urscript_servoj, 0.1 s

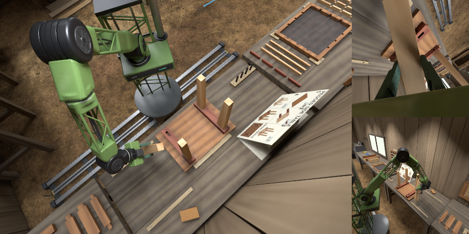R joints 13 38 110 34 60 59, 734 -36 220, -22 55 -80, -96 3 28, 46. Torso joints 643. Base. Camera 993 157 1157, -39 -2 -92, 25 96 -13
servoj([0.2293, 0.6633, 1.9135, 0.5972, 1.0520, 1.0222])
rq_move(142)
set_torso([0.643])
set_base([0.000, 0.000, 0.0000])

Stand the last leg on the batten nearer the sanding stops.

servoj([0.2288, 0.6465, 1.9576, 0.6655, 1.1222, 0.8510])
rq_move(165)
set_base([0.000, 0.000, 0.0001])
